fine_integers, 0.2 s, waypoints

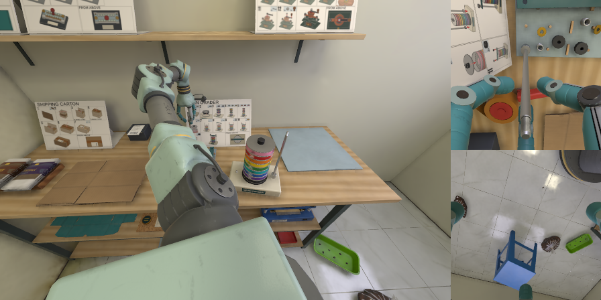R 281 -517 321, 0 0 -100, 42 91 0, 140, tips 0 -79 146, 67 39 146, -68 39 147. L 61 831 236, 0 0 -100, 24 -97 0, 29, tips 0 23 147, 20 -12 147, -19 -11 147. Base. Head 74 41. Camera 46 82 646, 21 72 -66, 96 -28 0
28102,-51674,32111,6730,30630,-42,13981,0,-7853,14631,6705,3857,14632,-6750,3874,14653,6144,83080,23555,31155,3783,34,2935,0,2265,14691,1992,-1172,14673,-1930,-1110,14658,0,0,0,12854,7140

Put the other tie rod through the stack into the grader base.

28094,-51699,32104,6732,30631,-27,13955,0,-7859,14685,6708,3868,14624,-6756,3870,14693,6103,83184,23608,31173,3799,31,2954,0,2280,14694,1961,-1190,14711,-2020,-1129,14709,-4,4,-2,12826,7140
